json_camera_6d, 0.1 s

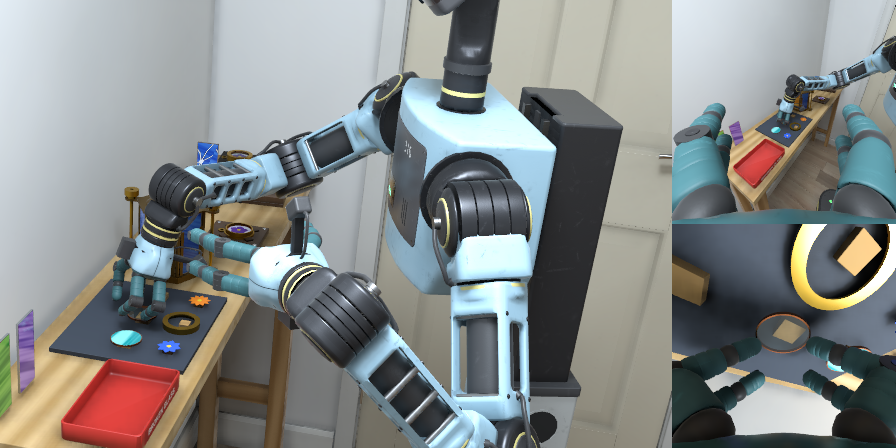R -334 143 1533, -40 89 22, 39 38 -84, 37, tips 19 -26 111, 19 26 111, -19 26 111, -19 -26 111. L -93 28 1080, -45 -28 85, 89 -6 45, 112, tips 19 66 131, 19 -66 131, -19 -66 131, -19 66 131. Base. Camera 1632, 10 -92 -38
{"right": {"position": [-0.334, 0.143, 1.533], "rotation": [0.830, 0.248, 0.500, 0.389, 0.385, -0.837], "gripper": 0.037, "thumb": [0.019, -0.026, 0.111], "index": [0.019, 0.026, 0.111], "middle": [-0.019, 0.026, 0.111], "ring": [-0.019, -0.026, 0.111]}, "left": {"position": [-0.093, 0.028, 1.080], "rotation": [0.075, -0.958, -0.278, 0.890, -0.062, 0.452], "gripper": 0.112, "thumb": [0.019, 0.066, 0.131], "index": [0.019, -0.066, 0.131], "middle": [-0.019, -0.066, 0.131], "ring": [-0.019, 0.066, 0.131]}, "base": [0.000, 0.000, 0.000]}

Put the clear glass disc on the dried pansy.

{"right": {"position": [-0.334, 0.146, 1.535], "rotation": [0.829, 0.249, 0.501, 0.390, 0.385, -0.836], "gripper": 0.036, "thumb": [0.019, -0.026, 0.111], "index": [0.019, 0.026, 0.111], "middle": [-0.019, 0.026, 0.111], "ring": [-0.019, -0.027, 0.111]}, "left": {"position": [-0.093, 0.028, 1.080], "rotation": [0.076, -0.957, -0.278, 0.890, -0.061, 0.452], "gripper": 0.112, "thumb": [0.019, 0.066, 0.131], "index": [0.019, -0.066, 0.131], "middle": [-0.019, -0.066, 0.131], "ring": [-0.019, 0.066, 0.131]}, "base": [0.000, 0.000, 0.000]}
